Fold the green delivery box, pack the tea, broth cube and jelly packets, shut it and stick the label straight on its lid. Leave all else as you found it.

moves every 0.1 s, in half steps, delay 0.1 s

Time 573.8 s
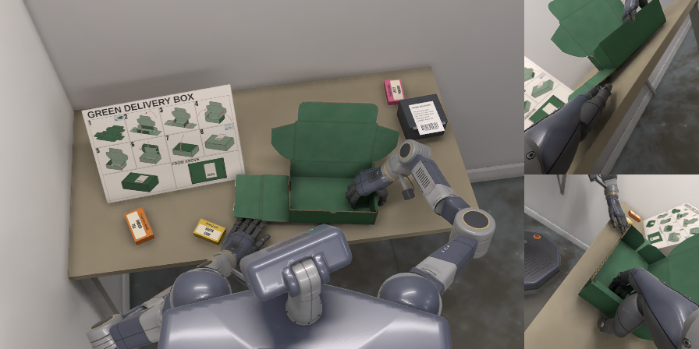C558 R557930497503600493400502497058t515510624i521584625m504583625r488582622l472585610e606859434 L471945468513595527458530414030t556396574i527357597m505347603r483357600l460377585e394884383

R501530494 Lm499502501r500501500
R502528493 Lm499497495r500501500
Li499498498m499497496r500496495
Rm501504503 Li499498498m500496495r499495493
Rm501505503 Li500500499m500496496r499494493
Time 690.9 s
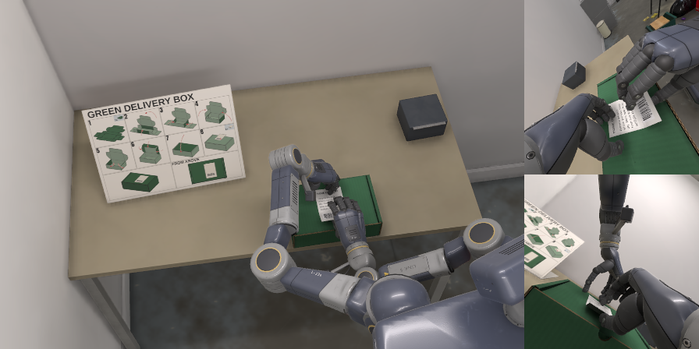C558 R531909479477558578486418556035t516518624i521568625m503568625r487568621l472571610e618869433 L522913496492600499408492462045t515483624i521424625m504423625r488422622l472421609e492857414

R505498461t500497500e496498498 Li499495500
R507496447t500498500
R507496437t500499500
R506502432496502501500 L499510498
R503522442488508497500t500501500
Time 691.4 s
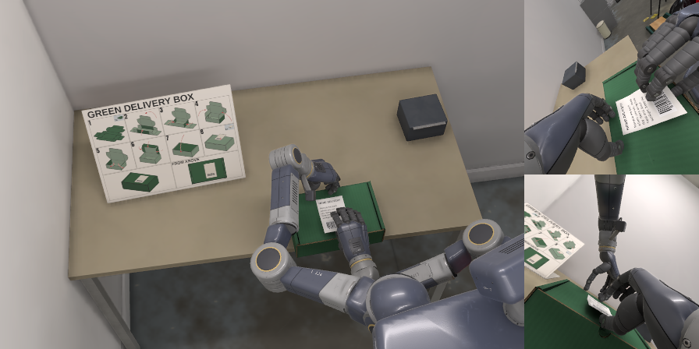C558 R532908468477558578486418556038t515517624i521570625m504570625r487570622l472572609e618870433 L522913496492600499408492463045t515483624i521423625m504423625r488422622l472421609e492857414

R500546457478512491500t500501500 Li500496501
R495564471473514491500
R493562485475514494500t501500501e472512463
R497544500484510495500t501501500 L499510496
R499536511t500504500i501496500m501496500 L501510492
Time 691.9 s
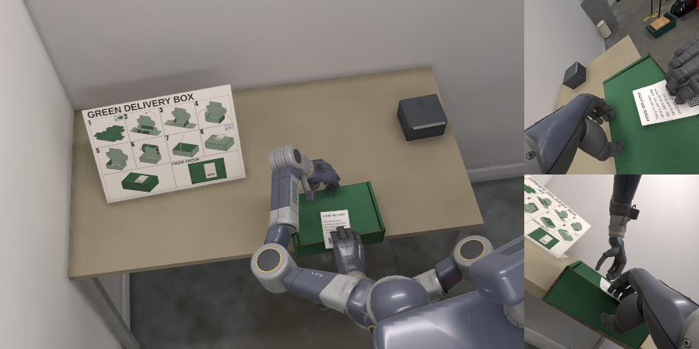C558 R532920459490572569490430571040t515520625i520574626m503576625r487573622l472572609e610874423 L522913496492600500408492462046t515483624i520422625m504423625r488422622l472421609e492858414

R499534516492500499500m501493500r500497499 L503510480
Ri501493499m501492500 L504512472i501498501
Rm501491500 L501512469e484502469
Ri500492499m501490500r501496499 L502514466i502500501e484500469
R501534512i500491499m501489500 L502514466i502501500
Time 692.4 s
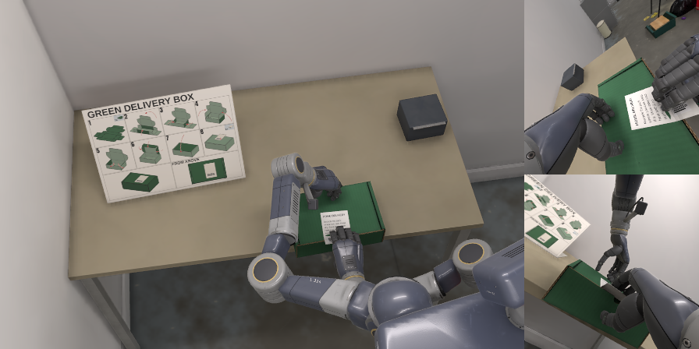C558 R532920460490571570491429570036t515523624i521574626m503575625r487572622l472572609e610874423 L523912490491600501408492462047t515483624i520420626m504423625r488422622l472421609e489858409

Ri500491499m501488500 L502514466i502502500
Ri500491499m501487500 L500514464i502503500
Ri500491499r500497500 L502514463
Ri500490499m501486499 L502514463i502503500
Rm501486499 L502514463i503504500
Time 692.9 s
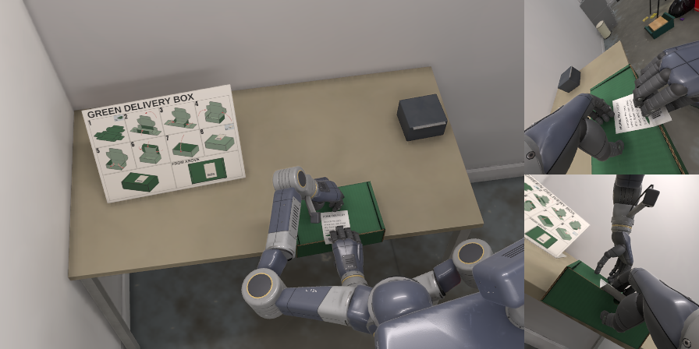C558 R532919460490570570491429570034t515523625i521571626m504573625r488569621l472572609e610874423 L524913481491600502408493460047t515484624i517419626m504423625r488422622l472421609e486860399

Rm501486499 L505514464i504506500e493500475
Rr500501500 L506516465i506508500e495498484
Ri500494499r500502500 L505520471i508510500e498500491
Ri500496499 Li508511500
Ri500498499m501492500 Li509511499
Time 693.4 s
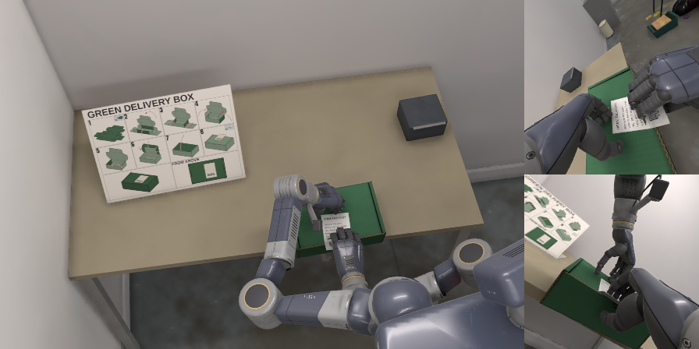C558 R532919459490570570491429570027t515523625i521565625m504566624r488570621l472572609e610873423 L525911477492600504409494459048t515484624i515418625m503423625r488422622l472421609e484860394

Ri500499500m501494501 Li509512499m501500501
Ri500501501m501495502 Li509513499
R501540517i500502501m501496502 L499526486i509513500m501498502
R501532517i500502501m501497503 L500526493i509514499
R501524514i500502501 L500524500i509515499m500497502
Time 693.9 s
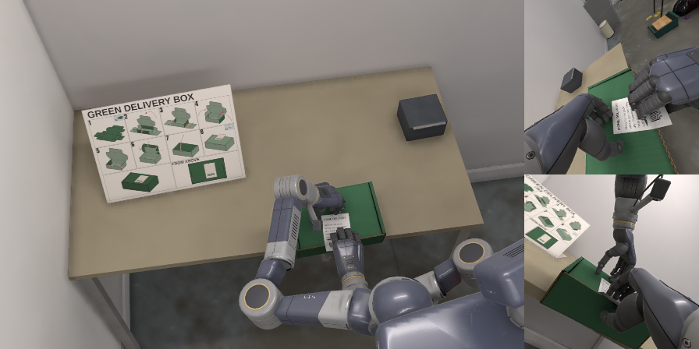C558 R532919460490571570491430571028t515523624i521567625m504566623r488570621l472572609e610873423 L525911478492600504409495459046t515484624i518420625m505426624r488423622l472421609e485860395

R501516512i500502500m501498504 L499522506
R502508509i500502500m501499504 L499520506i508514499m499495502
R501500504494498499500m501499503 L500516503m499494502
R501496502503498500500m501500502 L498510501i505513499m499494502
R505492496515500503500m500499500 L498504501i501508499
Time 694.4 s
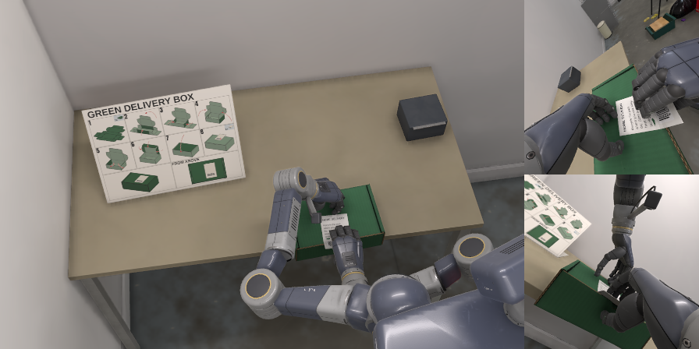C558 R531918460490572569490431571030t515523624i521569625m505567627r488570621l472572609e611873425 L525913482492600500408493461042t515484624i527429625m504424625r488423622l472421609e486860400

R506490491525500506500 L498504501i500506499
R504492492521500504500m499502498 L497504510i499503499
R500494497511500501500m499503498 L496504521i499500500m499495502
L495506529i497493501
R501500502 L494506532i496491501m499495501
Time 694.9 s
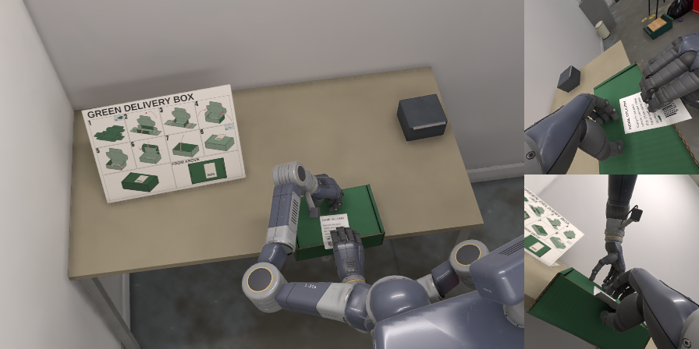C558 R532915460489561578491421561031t515524624i521569625m504569625r488570621l472572609e609874422 L524913486492600500408492462041t515483624i526431625m504424625r488423622l472421609e488859405

R502500503 L493506530i496492500e510492530
R502500503 L493506530i498496500e510490530
R501500502 L493506530i498497500
L493506528
L496508518i498497500
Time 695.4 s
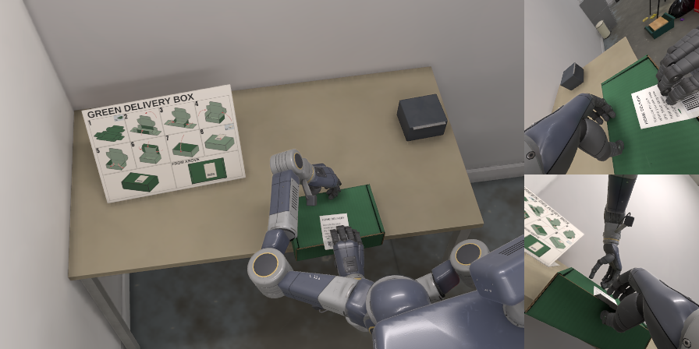C558 R532915460489561578491421561031t515524624i521569625m504570625r488570621l472572609e609874422 L523913493492600499408492463045t515483624i522424625m504423625r488423622l472421609e490858411

Li499498501m498496502
L498508501i499497501
hold
R501500502
hold
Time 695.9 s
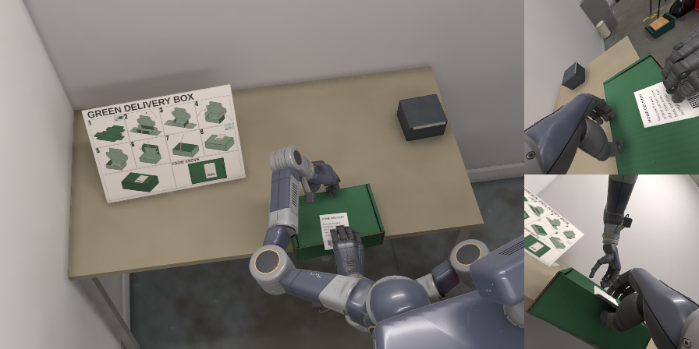C558 R532915460489561578491421561031t515524624i521569625m504570625r488570621l472572609e609874422 L522912495492600500408492463045t515483624i521424625m503422626r488423622l472421609e491857413

R502500496504500502500 L494500492m500496501
R503500488510500503500 L485484477500498503500i500497500m500497501
R507498482514500502500 L474478457i500499500
R506496478516502501500 L467482440501496502500i501501500m501503499e472492443
R506498478516502501500 L463492432i501502500m501504499
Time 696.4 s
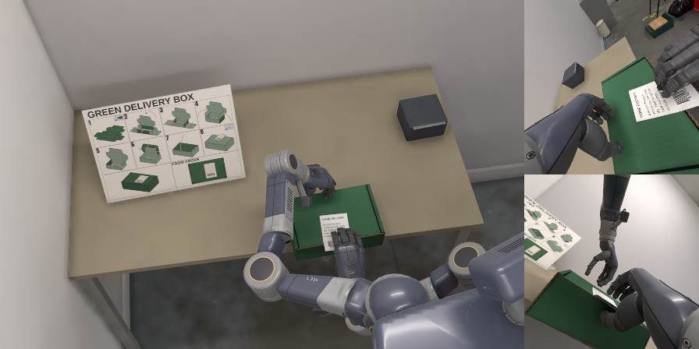C558 R532915459488555583493417555031t515523624i521569625m504570625r488570621l472572609e609875420 L518910489491600499408491462048t515483624i520421626m503419627r488423622l472421609e488857408

R507498482514502502500 L462496431500496500500
R506498488510500503500 L465498438
R505498494506500501500 L469500446
R503500498 L480506460498498501500
L491514479
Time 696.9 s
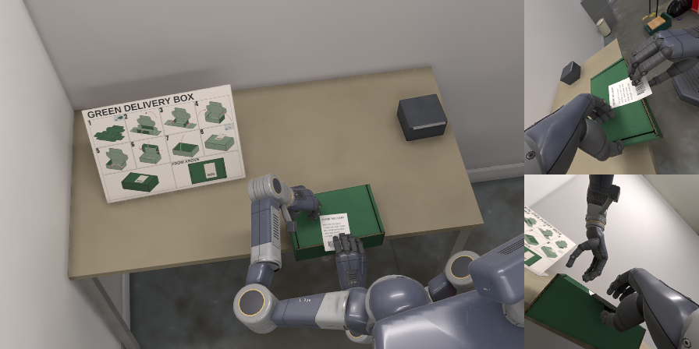C558 R533914455489547588494412547031t515523624i521569625m504570625r488570621l472572609e607877416 L508909472491600500409491459045t515484624i521423626m504423626r488423622l472421609e483858390

L500516493e500502497
L502518496
L502512496
hold
hold
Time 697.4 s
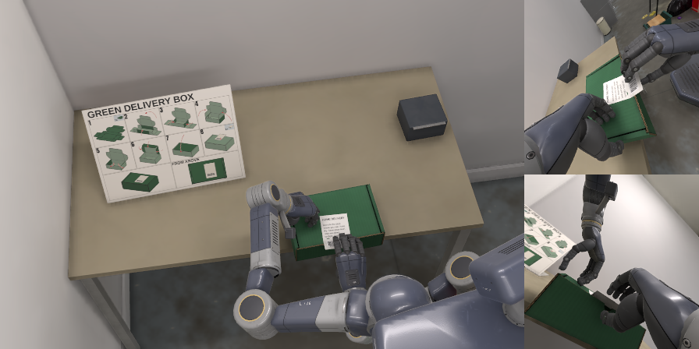C558 R533915455489547588494412547031t515523624i521569625m504570625r488570621l472572609e607877416 L507913471491600499409491458045t515484624i521423625m504423626r488423622l472421609e483859387

R502496499t500506500i500495500m500495500r500496500l500495500
hold
R502494499t500505500i500495500m500495500r500496500l500495500
R503494498t500505500i500495500m500495500r500496500l500494500 Lm500500499
Rt500504500i500495500m500495500r500496500l500494500
R502496499t500505500i500495500m500495500r500496500l500494500 L502502499
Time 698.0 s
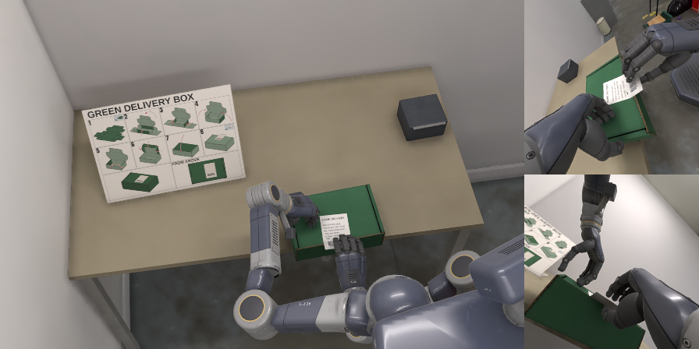C558 R533914455489547587494412547018t515530625i521563625m504564625r488565621l472566610e607877416 L507913471491600499409491458045t515484624i521423625m504423625r488423622l472421609e483860387

Rt500505500i500495500m500495500r500496500l500494500 Li499500500
Rt500505500i500495500m500495500r500496500l500494500 Lm500500501
Rt500505500i500494500m500495500r500496500l500494500
Rt500505500i500494500m500495500r500496500l500495500
Rt500505500m500495500r500495500 Li500499500
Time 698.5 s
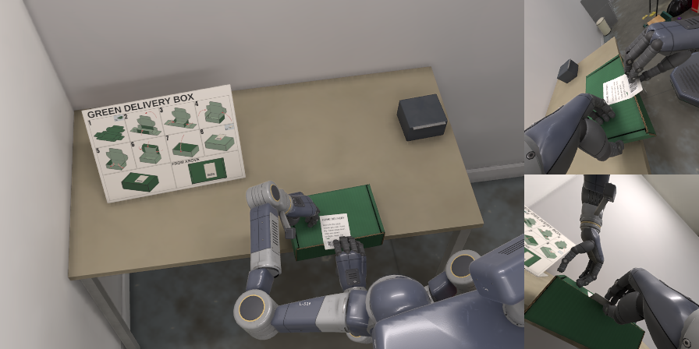C558 R533913455489547588494412547003t515537625i521555626m504555625r488558621l472556610e607876416 L507913471491600499409491459045t515484624i521424625m504423625r488423622l472421609e483860387

Rt500503499i500497499m500499500r500492500l500498500
Rt500508497i499494498m500498499r500491500l500496500 L500502500500500500500
Rt501514495i499492497m500497498r500496499
Rt501516494i499492497m500497498r500498499
Rt502517494i499492497m500496498r500498499 Li500499500
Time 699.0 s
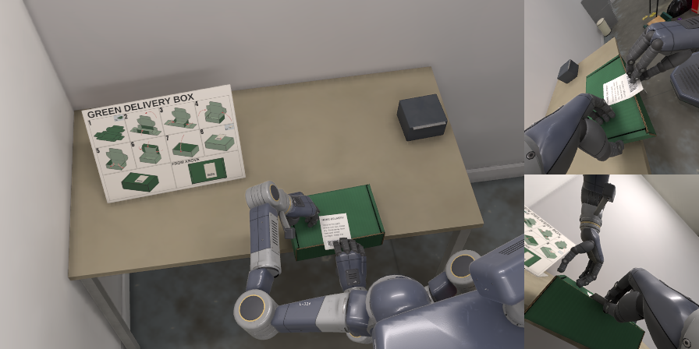C558 R533913455489547588494412547000t515539625i521552626m504552625r487550622l472550610e607876416 L507913471491600499409492459045t515484624i521424625m504423625r488423622l472421609e483860387

Rt502515494
Lm499499499
Ri500491497r501497499
R504500499
Rt501515495 Lm500500501
